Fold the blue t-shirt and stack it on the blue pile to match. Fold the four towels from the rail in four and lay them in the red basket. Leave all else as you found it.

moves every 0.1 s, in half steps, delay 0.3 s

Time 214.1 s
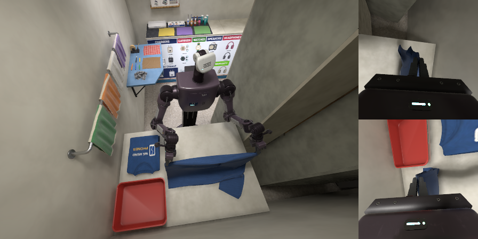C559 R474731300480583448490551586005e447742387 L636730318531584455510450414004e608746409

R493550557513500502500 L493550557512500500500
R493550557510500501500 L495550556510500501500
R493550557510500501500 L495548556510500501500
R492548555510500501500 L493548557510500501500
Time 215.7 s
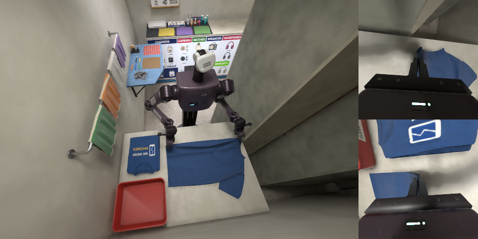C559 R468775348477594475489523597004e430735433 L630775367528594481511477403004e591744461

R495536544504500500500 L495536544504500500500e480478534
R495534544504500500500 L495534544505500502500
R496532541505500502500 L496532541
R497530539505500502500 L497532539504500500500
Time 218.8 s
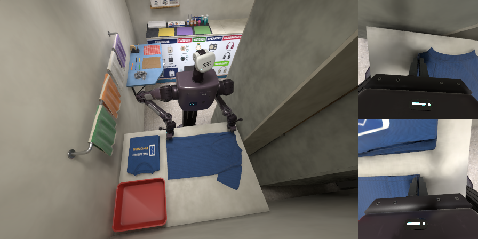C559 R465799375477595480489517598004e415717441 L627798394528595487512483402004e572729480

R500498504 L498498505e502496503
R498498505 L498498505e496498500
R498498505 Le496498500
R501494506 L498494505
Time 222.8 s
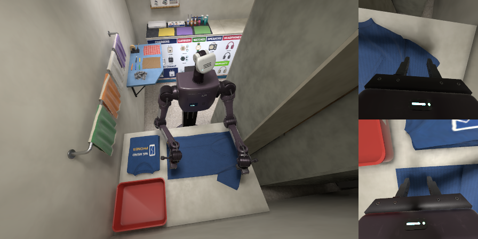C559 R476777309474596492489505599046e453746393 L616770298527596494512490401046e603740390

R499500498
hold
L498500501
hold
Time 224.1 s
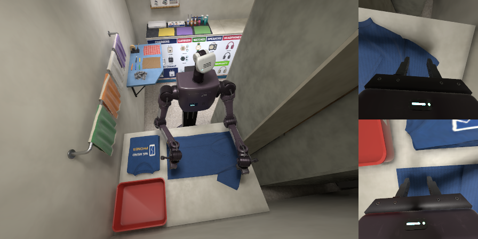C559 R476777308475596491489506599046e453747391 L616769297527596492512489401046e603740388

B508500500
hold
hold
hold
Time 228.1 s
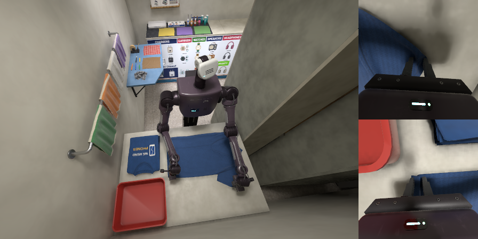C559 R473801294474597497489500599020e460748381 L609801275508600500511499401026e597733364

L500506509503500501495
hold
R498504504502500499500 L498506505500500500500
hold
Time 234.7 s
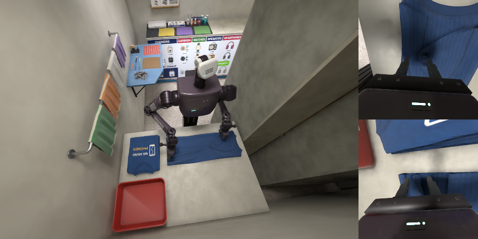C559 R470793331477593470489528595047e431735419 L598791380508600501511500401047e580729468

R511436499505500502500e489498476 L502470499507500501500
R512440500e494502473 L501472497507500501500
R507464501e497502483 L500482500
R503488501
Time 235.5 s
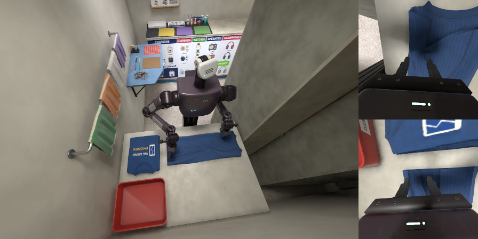C559 R472777334477594477489521597047e428734414 L598783382507599511511510401047e575732464

R501478502e502480499 L501478502e494480497
R501464502e502468499 L501464502e499468498
R501452502e501462497 L501454502e499462498
R501450502e501460497 L501450502e496460498
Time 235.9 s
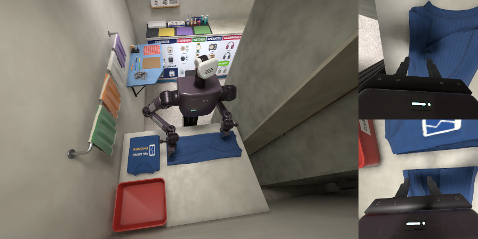C559 R472776334477594477489521597047e428734414 L598782382507599511511510401047e574731463

R499456503e499460498 L501456502e499460498
R499462503e500462500 L501462502e502462499
R501462502e502462499 L501464502e502462499
R501462502e502462499 L501464502e500460500
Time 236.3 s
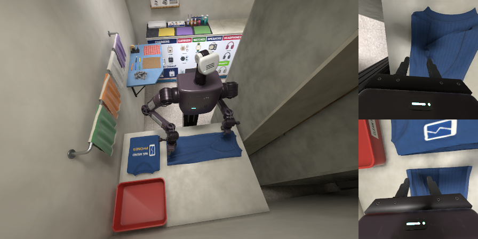C559 R472767334477594477489521597047e428726414 L598772382507599511511510401047e573724463

R501460502e502460499 L501462502e500460500
R501460502e502460499 L501460502e500460500
R501460502e502460499 L501460502e500460500
R501464502e500460500 L501464502e503460501
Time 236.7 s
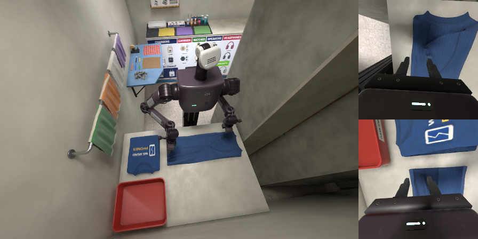C559 R472758334477594477489521597047e428717414 L598764382507599511511510401047e573715463

R501474502e501464502 L499476503e505462502
Re501480502 L499490503e503478501
Le500494500
hold
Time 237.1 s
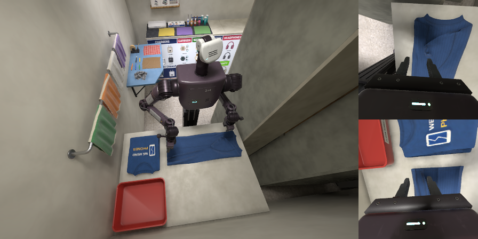C559 R472750334477594477489521597047e428708414 L598755382507599511511510401047e574706463

R501496502
hold
R501498502500500500493 L501498502500500500494
R503504498503494501500 L499502498500504500500
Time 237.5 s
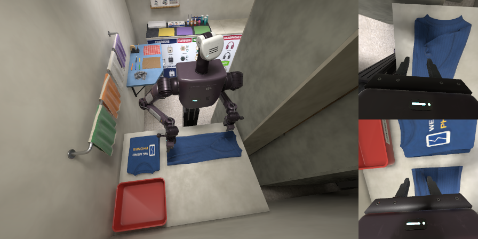C559 R472749334477594477489521597047e428706414 L598754382507599511511510401047e574703463

R509510495503488501500 L497506495498506501500
R512514493503486501500 L495510491498508501500
R511514491503484501500 L492510491498508501500
R511514491503484501500 L492510491498510501500
R511514491503484501500 L494510490497510499500
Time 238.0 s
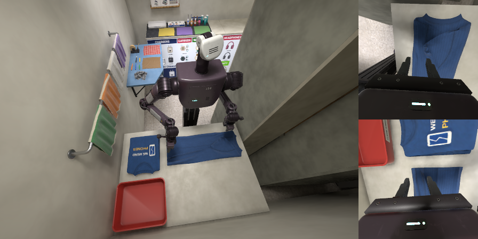C559 R473750333477595477484520597047e430707415 L598755381508599511509510401041e575704463

R511516491504484500500 L492512491497510499500
R511516491504484500500 L492512491498512501500
R511516491503482501500 L491512489498512501500
R510516490503482501500 L490512487498512501500
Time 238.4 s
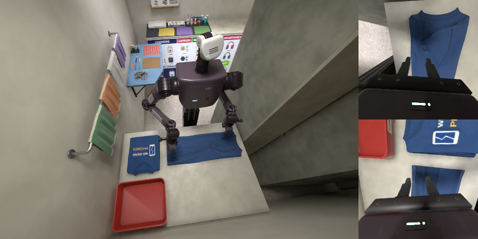C559 R475753331480595477472517595040e434710415 L596757379508599509502509400041e578705462

R511516491504482500500 L490514487498512501500
R511516491504482500500 L490514487497512499500
R511516491504482502500 L490514487497512499500
R513518490504482502500 L490514487498514501500
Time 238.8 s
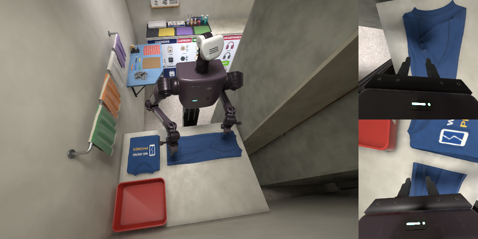C559 R477757328482596477460514590040e440713416 L594760376509599507492508401041e581706461

R512518489503482501500 L489514485498514501500
R511518491504480500500 L489514485497512499500
R511516491504480500500 L490514487496512500500
R513516490503482501500 L489514488497514502500
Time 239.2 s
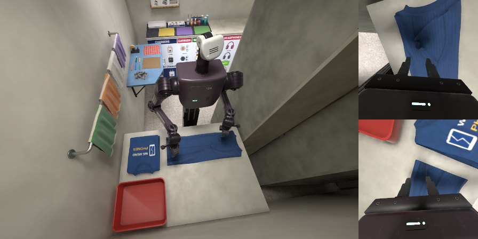C559 R480762326484596479447510584040e445715416 L592764373509599505482506402041e586708459

R513516490503482501500 L489514488498514501500
R511518491504482500500 L489514485498514501500
R510518490504482500500 L489512485498512501500
R510516490503482501500 L490512487497512499500
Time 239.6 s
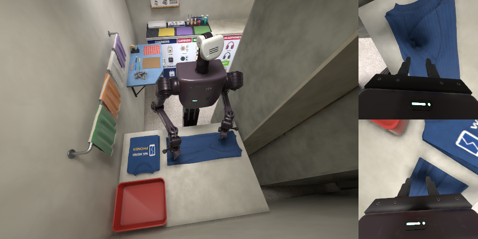C559 R483766323487597479435508576040e450718415 L589767369510600502473504404041e590710457

R511516491503482501500 L490512487497514499500
R509516492503482501500 L489514488498512501500
R509516492503482501500 L489514488498512501500
R511516491505482502500 L491512489498512501500
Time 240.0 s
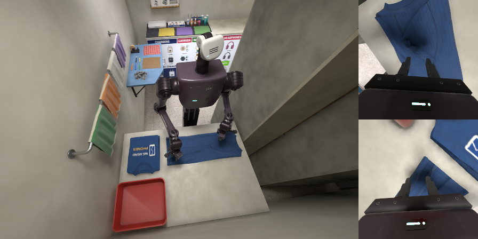C559 R485770321490598481425505566040e456720414 L587770365510600499463503407041e595712454

R511516491504484500500 L491510489498510501500
R509516492503484501500 L491510489497510499500
R509514492503484501500 L491510492497510499500
R509514492503484501500 L491510492498510501500
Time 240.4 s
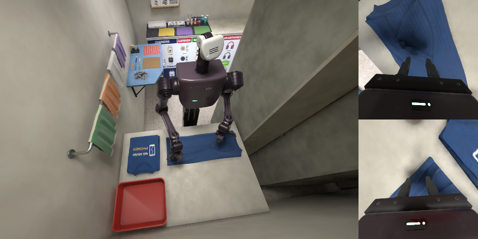C559 R487773319491598482417503556040e459721412 L585773363509600498455502411041e597713451

R508514493503486501500 L493508492498508501500
R506512494503488501500 L494506494498506501500
R503506498502492499500 L495504496498504501500
hold
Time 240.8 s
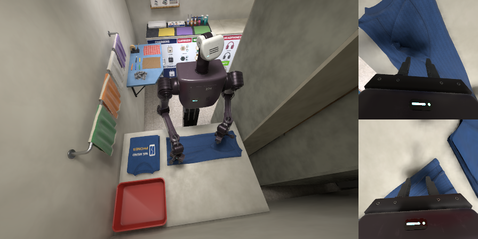C559 R490778316493599485410501544040e462722410 L583776360509599495448501415041e601714448

R501498502500500500500
R501498502
hold
hold
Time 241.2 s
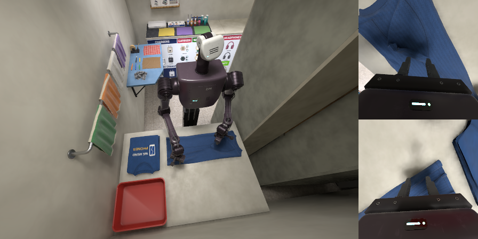C559 R490779315494599486408500538040e464722409 L582777358508599494445500417041e602714446

hold
L499498503
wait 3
L496500500
L487500498501506502500
L471502493500514504500
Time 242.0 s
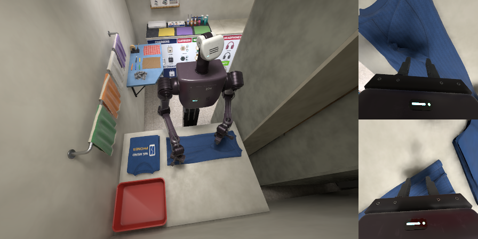C559 R491779315494599486408500539040e464722408 L582777359508599494445500416041e602714447

L447504488499522507500
L427504484499530507500e498512476
L412502483498538508500e498512471
L398502486497548511500e490514466
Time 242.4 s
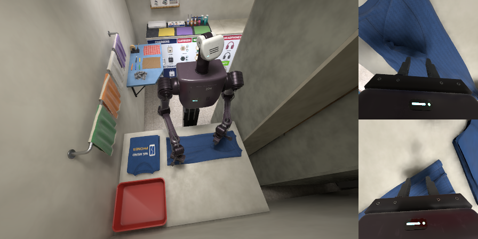C559 R491779315494599486408500539040e464722408 L577778357506600494439499421041e601715445

L388500490496554509500e487516461
L383498497495558507500e488516459
L385496503494564506500e487514457
L389496510493566504500e486512455
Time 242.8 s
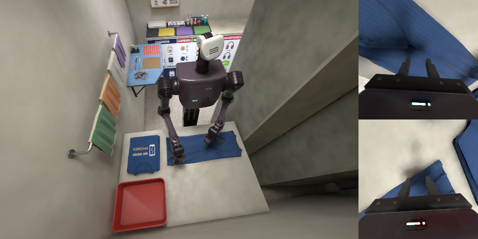C559 R491779315494599486408500539040e464722408 L556778354497600493417493445041e600718439

L397498517489566501500e488512454
L410500523490566499500e490510458
L426500528491562496500e489506460
L441502529490556494500e491504464
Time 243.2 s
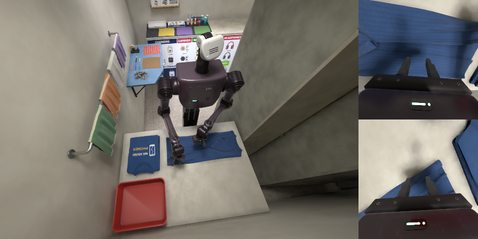C559 R491779315494599486408500539040e464722408 L531778354490599491401489491041e597721428

L454504528490550494500e491504468
L465504524490542494500e492502474
L478504517493532495500e495500480
L487504514495522496500e497500486
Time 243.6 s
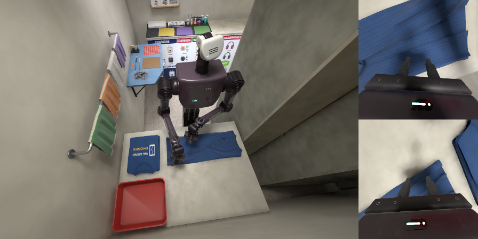C559 R490779315494599486408500539040e464722408 L515779360489599489407494536041e596723419

L494502510496512498500e496500493
hold
hold
L501498502500500500500
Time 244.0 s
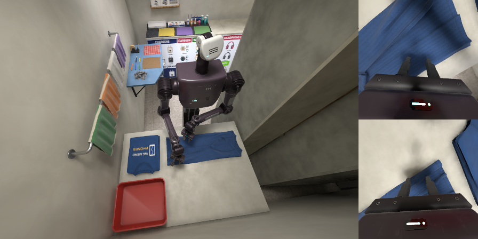C559 R490779315494599486408500539040e464722408 L511780364490599486417500556041e595723414

hold
hold
L503498501
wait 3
B498497503
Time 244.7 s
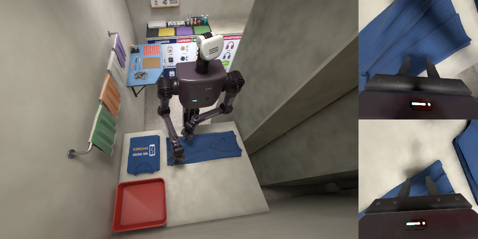C559 R490779315494599486408500539040e464722408 L511780364490598486418500557041e594723414

B494490512
B489479524
B483469534
B479460543
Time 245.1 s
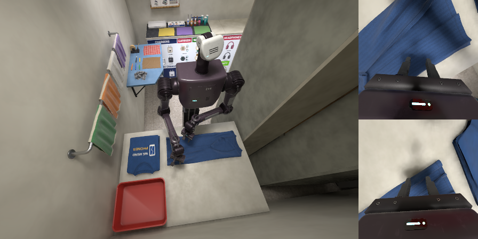C559 R491779315494599486407500538040e463722408 L511780364490598486417500556041e594723414

B475453551
B473447558
B472444562
B472443563
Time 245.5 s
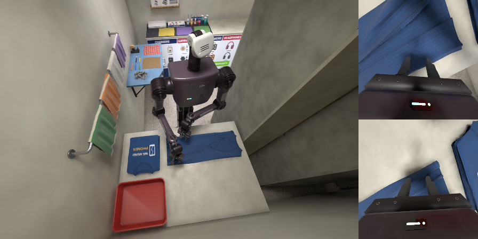C559 R488779318495599485404500527040e452722407 L502779368492598485411500546041e581723425

B472445561
B473447558
B475452553
B478459547
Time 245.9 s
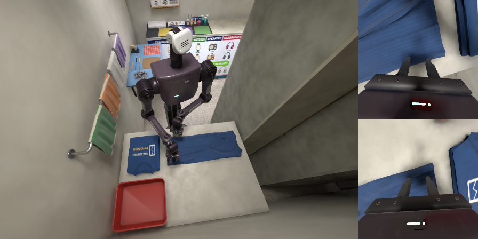C559 R482779320499599484400500508040e430722401 L486779373495598483404500528041e554723444

B483467537
B488476526
B493487515
hold
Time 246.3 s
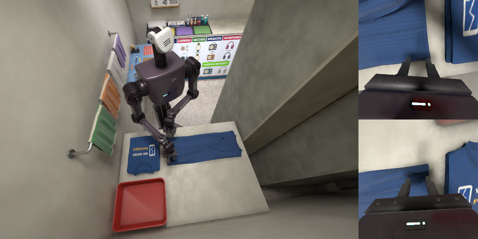C559 R477779322501599485400500493040e413722393 L473779374498598483401500513041e528723456

hold
hold
hold
hold
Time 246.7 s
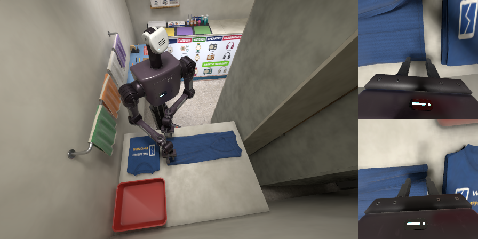C559 R476779321502599485401500489040e407722389 L470780374499598483400500509041e519723459

hold
hold
hold
hold
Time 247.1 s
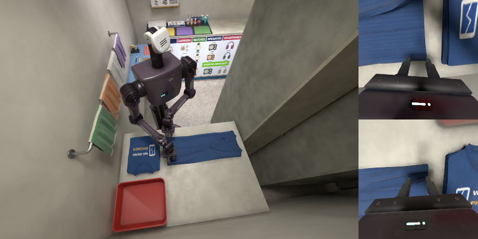C559 R476779322502599485401500489040e407722390 L470780374498598483400500509041e519723458

hold
R494528501 L497530495
R487560501 L494560490
R482570501 L493570488
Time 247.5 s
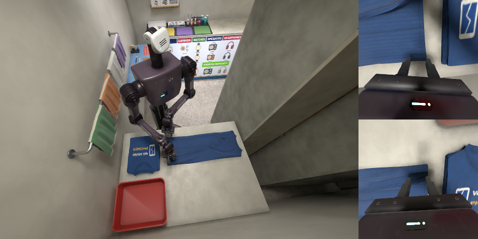C559 R476779322502599485401500489040e407722390 L470780374498598483400500509041e519723458

R486566499 L493566488
R492554502 L496554493
R499536503 L500538500
R501522502 L502522503
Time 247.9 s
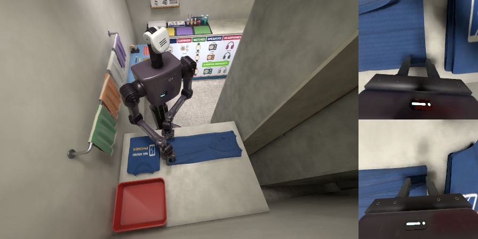C559 R473792321501599485401500489040e407722390 L469792371499599483400500509041e513723458

R501512502 L502512503
R499510503 L501508502
R499508503 L501508502
L501508502
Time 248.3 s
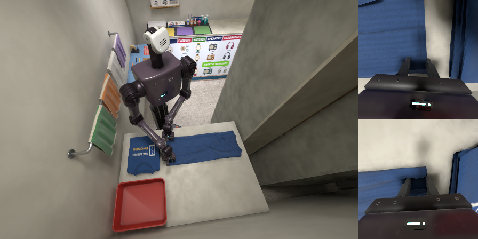C559 R473799321502599485401500489039e408722390 L469800370499599483400500509041e510723457

R499504503
hold
hold
hold
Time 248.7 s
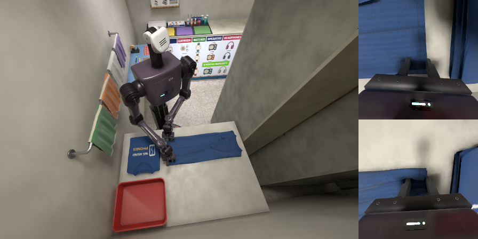C559 R473801321502599484401500489039e408722389 L469800370498598483400500509041e509723457

R504504502500498500493 L505506502500500500492
R506504503500500500490 L508506502500500500490
R509502504500500500490 L511506503499500498490
R509502504500500500490 L513506502
R508504502501500502490 L515506503
R508502502500500500490 L515506503
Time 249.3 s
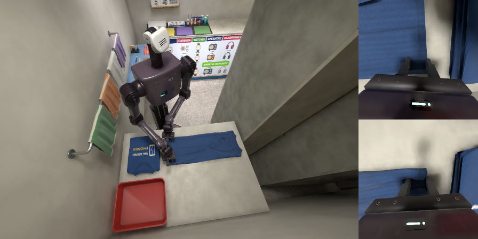C559 R473801321502599484401500489039e409723389 L469800370497598483400499510041e509723457

R512502505500500500490 L515506503
R512504505500500500490 L515506503502500499490
R506504503500500500490 L514506504502500499490
R503502505500500500490 L507506505501500497490
